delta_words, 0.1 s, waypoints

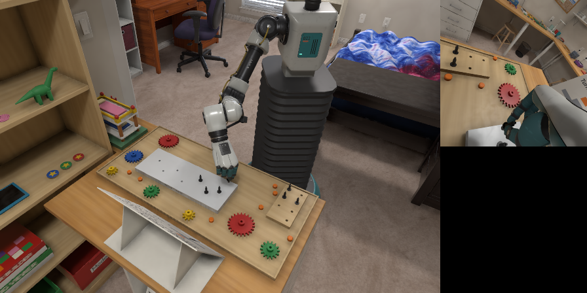R 39 770 739, 0 100 -2, 37 -2 -93, 0, tips 15 36 124, 16 54 125, 6 44 65, -10 40 58, -22 41 53. Base. Camera 886, 1 65 76, 100 -1 0

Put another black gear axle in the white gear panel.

R left 56 away 15 tipaway 1t501510497i501489496m500500498r500501499l500501499
